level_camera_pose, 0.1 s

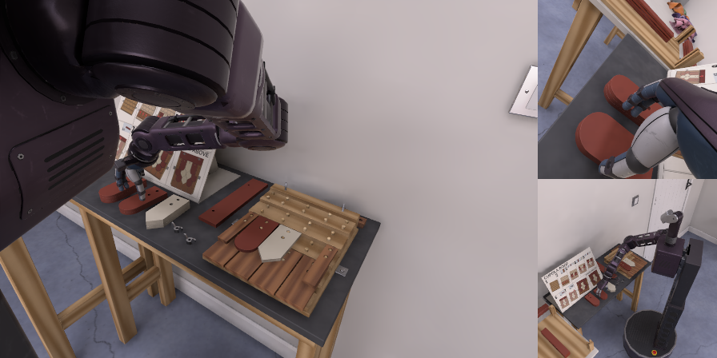R -317 427 642, 0 100 0, -81 0 58, 63, tips 12 1 104, 20 77 106, 5 77 105, -8 33 55, -17 33 50. Base. Camera 475, 3 50 87, 100 -6 0
R421607411500600500419500558063t500500500i500500500m500500500r500500500l500500500 B500500500

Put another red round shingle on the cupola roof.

R421608410500600500419500558063t500501500i500502499
